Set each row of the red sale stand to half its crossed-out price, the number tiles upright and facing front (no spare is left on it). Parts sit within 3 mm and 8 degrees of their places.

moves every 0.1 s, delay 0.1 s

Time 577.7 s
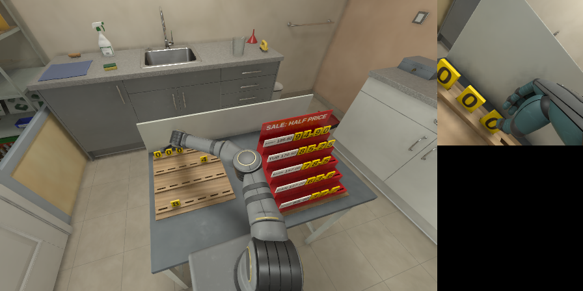C546 R447662409495599515471484594017t513525604i518554605m503554605e524608335 E483546

hold
R501509500t500505500i500496500m500495500
R501517500
R501518500t500505500i500496500m500495500
R501512500t500505500i500496500m500494500
Rt500504500i500496500m500495500
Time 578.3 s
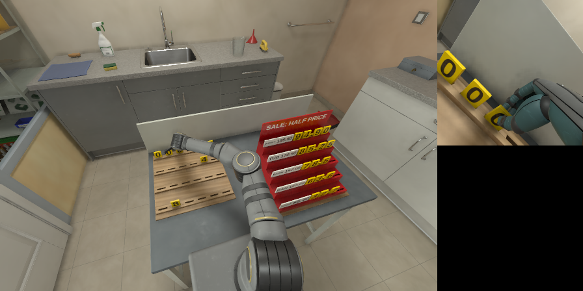C546 R447667409495599515471484594007t513529604i518550605m503549605e524610335 E483546

R501501500t500504500i500495500m500494500
R501497500t500499500i500495500m501499499
R500494500t500504499i500499500m501498499
R500489500t501507498i500499499
R502484499m500498499
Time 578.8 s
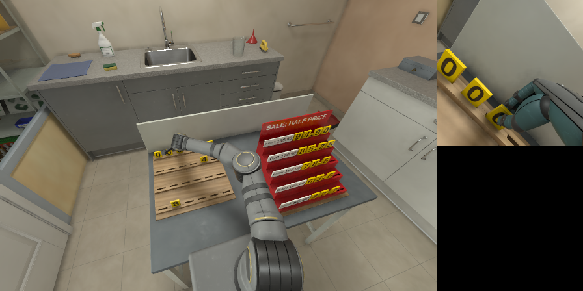C546 R447667410495599515471484594003t513530605i518546606m504546606e524610335 E483546

R512480494t500507498i499497499m500496499
R523477488e530485501
R536475481e546482498
R544474476499500500500e554479493
R551475472e558478488
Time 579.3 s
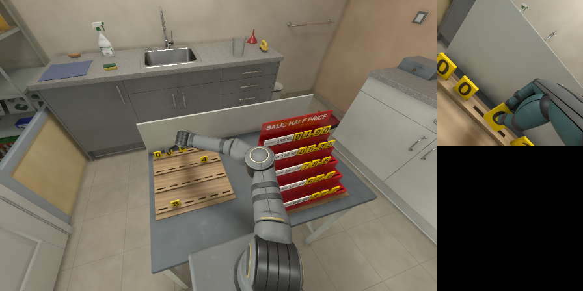C546 R455658405495599515471484594002t513531605i517547606m504545606e533605335 E483546

R556476470e561477481
R558477469e560477475
R559478468499500499500e559480469
R559479468e556482464
R560479468e552484459
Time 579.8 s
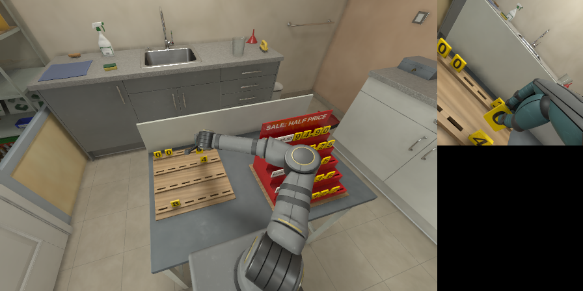C546 R479648392495599515471484594002t513531605i517547606m504545606e558595327 E483546

R560480469e550486453
R560481469498500500500e547490448
R560481469e543493443
R560481469e538496439
R561482470499500499500e533500436
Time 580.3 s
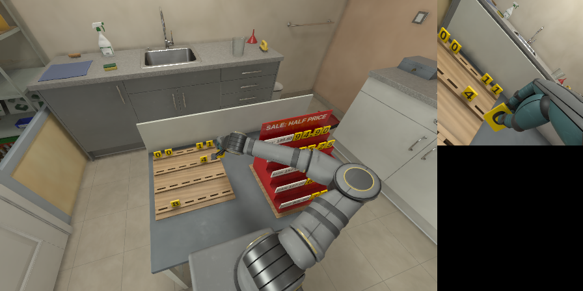C546 R505639379495599514471485595002t513531605i517547606m504545606e580590307 E483546

R561483471e528506434
R562484472499500499500e522511434
R562485474e517516435
R564486475498500500500e511520438
R565488478e506523444
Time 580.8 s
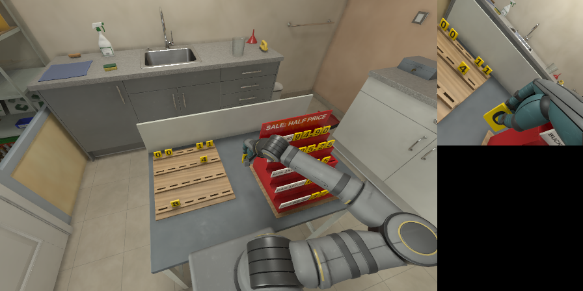C546 R532633367496599513471486595002t513531605i517547606m504545606e593593278 E483546

R567491481e502525451
R568494484e499525459
R568498488499500499500e498523468
R569501491e497520478
R569504493e498520486
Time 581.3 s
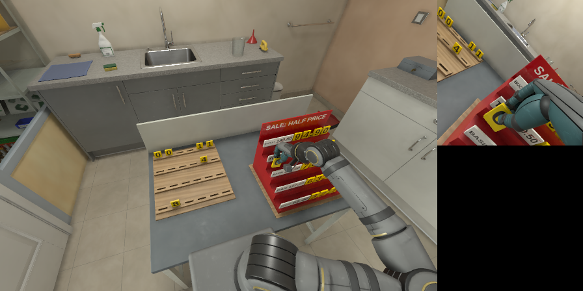C546 R561630359496599512471488595002t513531605i517547606m504545606e594604257 E483546

R569507495499500500500e499518491
R568510496e500515497
R568514498499500499500e501512503
R567514498499500499500e502511508
R566515499e503510513
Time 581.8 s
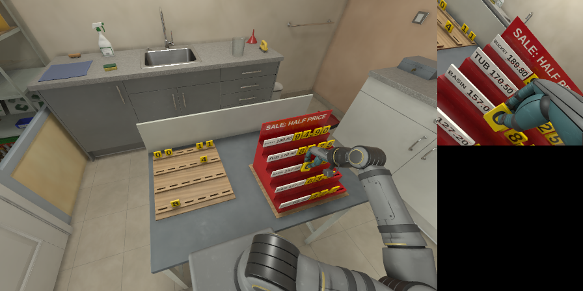C546 R591633357496599511471489595002t513531605i517547606m504545606e593611253 E483546

R566518499499500499500e503508515
R566521498e503508518
R564523498e503506521
R561525497e503508525
R554527497
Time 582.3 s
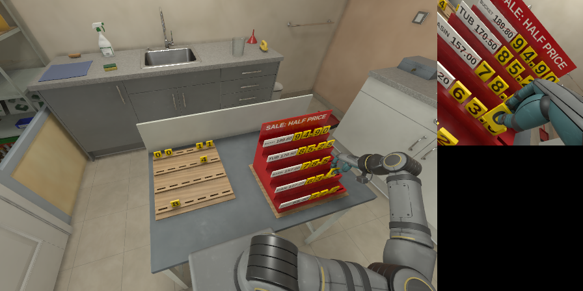C546 R620642356496599510470490595002t513531605i517547606m504545606e595615260 E483546

R546528495499501499500
R532528493
R518528491
R507524493
R502519496
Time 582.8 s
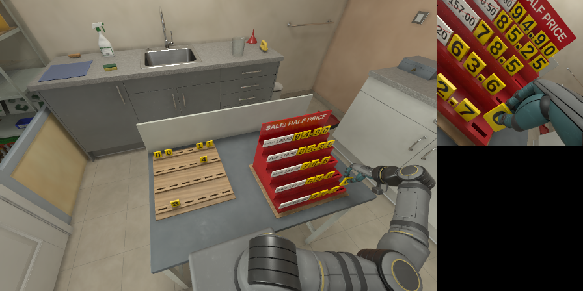C546 R636655353496600509471490595002t513531605i517547606m504545606e595619268 E483546

hold
hold
hold
R499500501
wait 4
R498500501
Rt499506498i500496498
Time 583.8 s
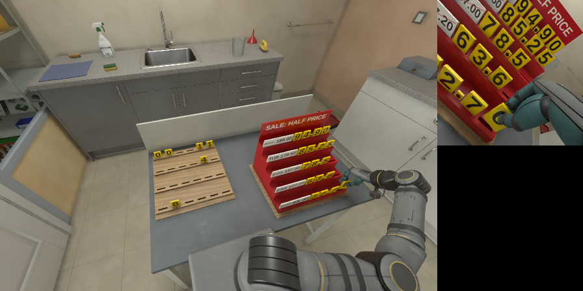C546 R636658352497600509471491595002t513531605i517547606m504545606e595621267 E483546

hold
hold
hold
R499503501501494498500
R499508501503489497500
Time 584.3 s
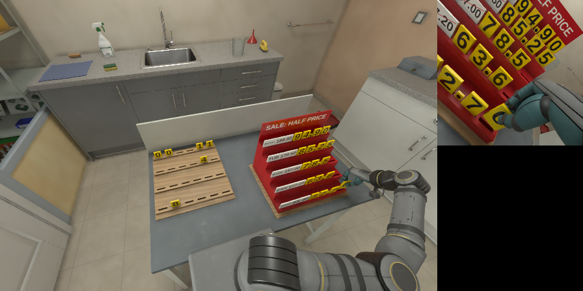C546 R636659352497600509471491595002t513531605i517546605m504545606e595621267 E483546

R499511501502490497500
R499511501
R499511501
R499511501
hold
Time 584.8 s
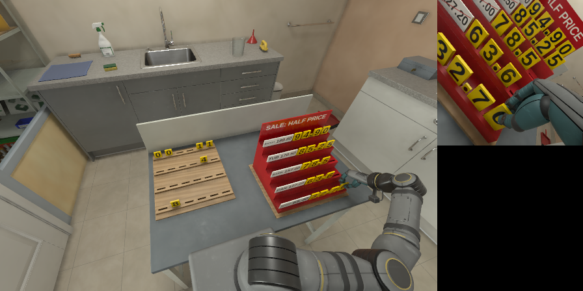C546 R636663352499599511461490592002t513531605i517546605m504545606e594622269 E483546

hold
hold
hold
R500501500t500503499i500499499m500499499
Rt501500500i500499500m500499500e499504500
Rt500499500i500501500m500501500
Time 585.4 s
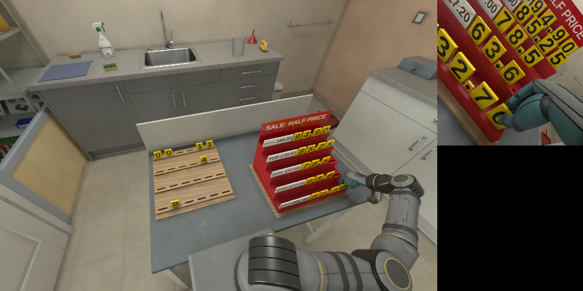C546 R636665352499599511461490592002t513531605i517547605m504545606e594623269 E483546

Rt500498500i500502500m500502500
R499499501t499498500i500503500m500503500
R499498500t500497500i500503500m500503500
R499496500t500495499i500506500m500508499
R500493499i500504500
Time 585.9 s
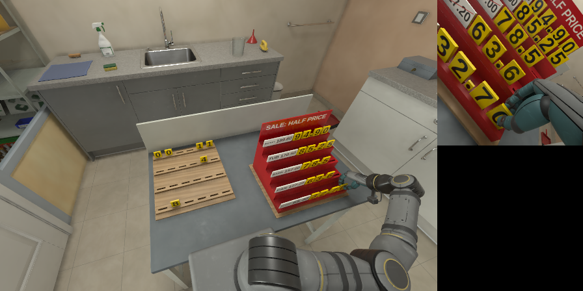C546 R636665352499599511461490592008t513528605i518550605m503548606e594624269 E483546

R500487500t500498499m500505499
R498482500t500499500m500501500
R491477501
R481474502
R470472503501500500500e499496480
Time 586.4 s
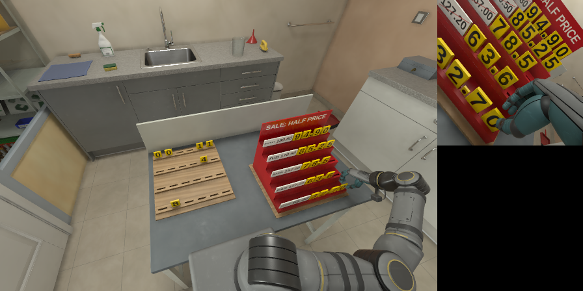C546 R635659352499599511461490592017t513524604i518553605m503554605e595621268 E483546

R461471504t500501500e498496477
R453471506e497497477
R447472507500501501500e498495481
R442473509e498494484
R439473509501500501500
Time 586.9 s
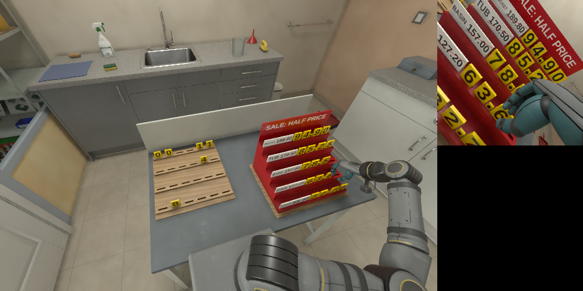C546 R619647354500599512462489592016t513525604i518553605m503554605e594619259 E483546

R437475510501500501500
R435476510
R434478511501501502500e500488497
R434480511e501488502
R434483512502501502500e502488506
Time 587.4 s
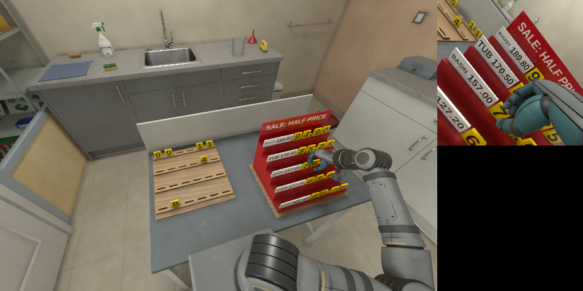C546 R592636358499599513463488592016t513525604i518553605m503554605e594614255 E483546

R433485513e503485510
R433488513502501501500
R432491514
R432496515502501502500
R432499516
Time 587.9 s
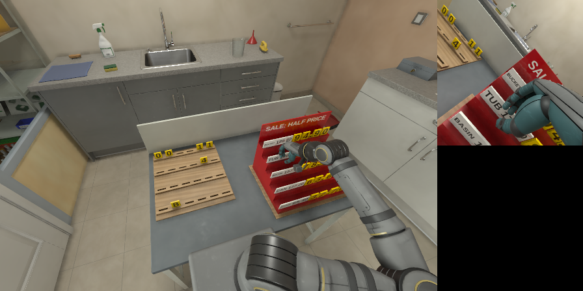C546 R562631363498599515464485592016t513525604i518553605m503554605e595608259 E483546

R432503516502501502500e498478537
R433507517e496479543
R433510517502501501500e492481549
R434511518502501502500
R434513518502501502500
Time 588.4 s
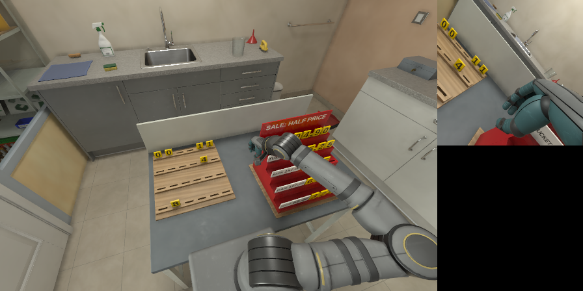C546 R533631370497599517466483592016t513525604i518553605m503554605e594596276 E483546

R435514518502501502500
R435516518502501501500e473494561
R435516518502501501500e468500561
R435517518502501501500
R436518518502501502500
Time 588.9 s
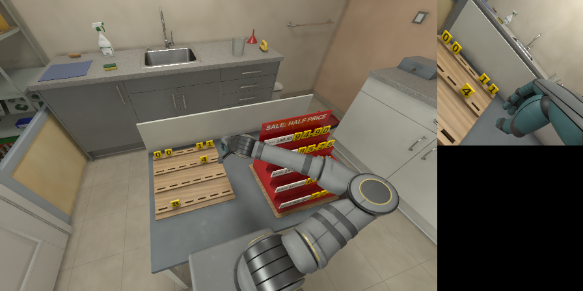C546 R504637377495598519468480592016t513525604i518553605m503554605e583590302 E483546

R436518519502501501500
R436519519502501501500e450512547
R436519519502501501500e447515542
R437520519e443519537
R437519519501501501500
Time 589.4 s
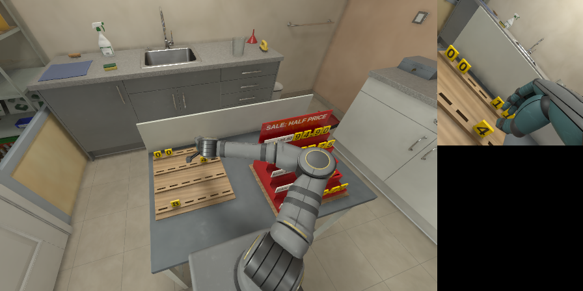C546 R476645385494597522469477592016t513525604i518553605m503554605e563594324 E483546

R437519519501501501500
R437520518501501501500
R438520518501501501500
R440520518501501501500e437522506
R442518518501501501500e437523500
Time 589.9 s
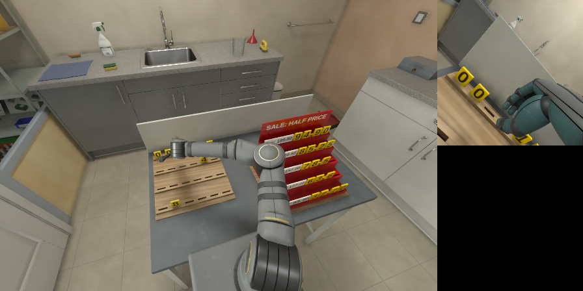C546 R448654393493597523471476592016t513525604i518553605m503554605e536601335 E483546

R447517517e438524495
R452515516
R460514513
R469511511501500501500
R482507507
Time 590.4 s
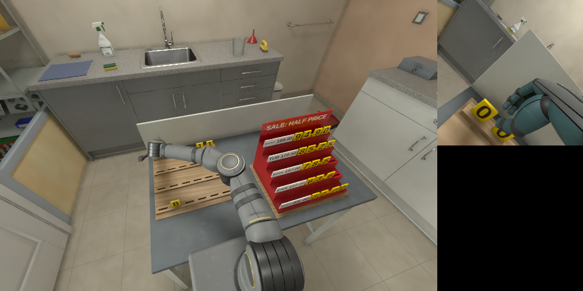C546 R425661400493597524471475593016t513525604i518553605m503554605e509610332 E483546

R493503504
hold
R501500501
hold
hold
hold
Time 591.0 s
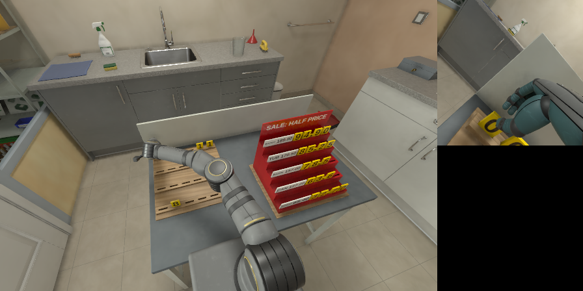C546 R420663401492597525472474592016t513525604i518553605m503554605e502612329 E483546

hold
R502499500
R503499500
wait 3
R501509499500501499500t500502500i500498500m500497500
R501517499t500504500i500496500m500495500
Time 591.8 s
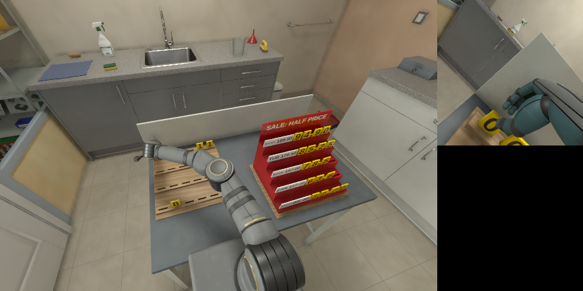C546 R420663401492597525472474592016t513525604i518553605m503554605e503612329 E483546

R500518499t500504500i500496500m500495500
R500512500t500504500i500495500m500495500
Rt500504500i500495500m500495500
R501501500t500504500i500495500m500495500
R501496500t500501500i500495500m500494500
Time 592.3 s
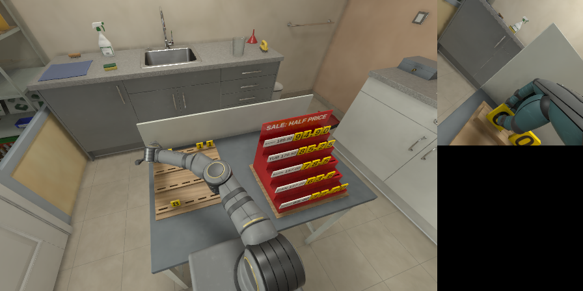C546 R420668401493597525472474593005t513530604i518548605m503547606e501615328 E483546

R501493500t500502499i500499499m500499499
R501488500t500506498i500498498m500499498
R502484499i500499499
R509481493t500507498i500497499m500498499e517490508
R517479487
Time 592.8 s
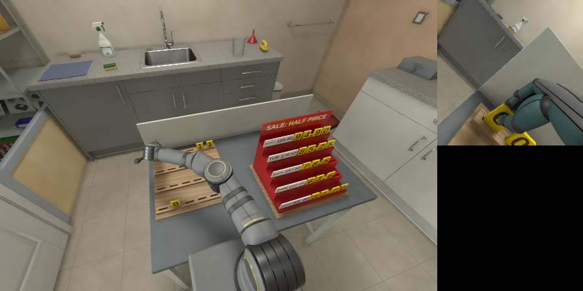C546 R420665401493597525472474593003t513530604i518546605m503546605e502613329 E483546

R530478481
R539478478
R549479476
R555480476e562480505
R560481476e565481499
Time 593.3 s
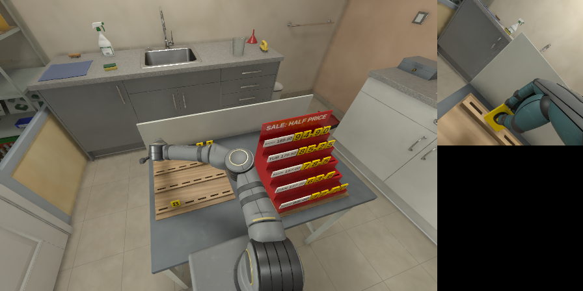C546 R433656393493596525472474592002t513531604i518546605m503546605e520605334 E483546

R562481476498500499500e565482493
R564482477
R565483477
R565483478
R565484478498500500500e562486468
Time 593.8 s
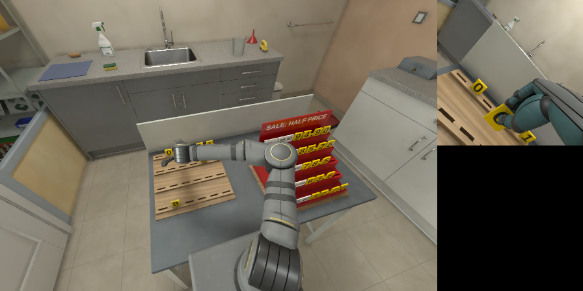C546 R459648383493597524472475593002t513531604i518546605m503546605e548596331 E483546

R565484479e560490462
R565485479498500499500e559491455
R565485480e554493449
R566486480498500499500e551495442
R566486481e546499436
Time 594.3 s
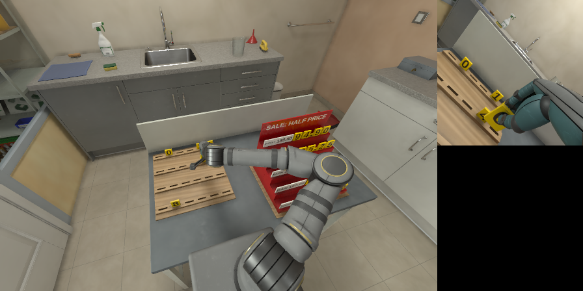C546 R487641374493597523472476593002t513531604i518546605m503546605e574591315 E483546

R566486481498500500500e540502431
R566486482e533505427
R566486483498500500500e525508427
R567486485e518513428
R567487486499500499500e511516432
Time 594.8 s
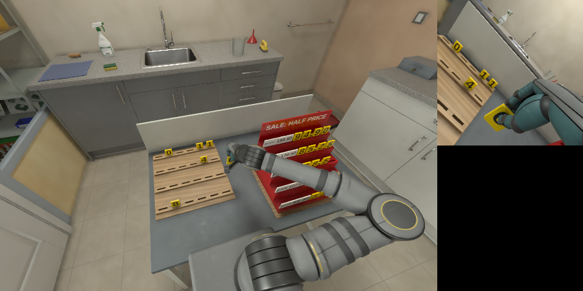C546 R516635366494598521472478593002t513531604i518546605m503546605e591592285 E483546

R567488488499500499500e505518439
R567490489e500520448
R568492492498500499500e499523458
R569493494e497522469
R569495498e498523478
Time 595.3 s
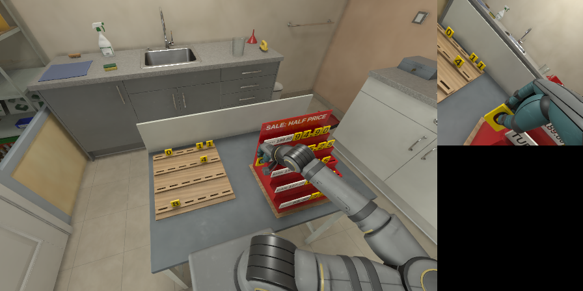C546 R545630361494598519472480594002t513531604i518546605m503546605e594601259 E483546

R569497500499500499500e498518488
R569499503498500499500e500515495
R569501504e501513502
R569503505e503511507
R568504506e503509512
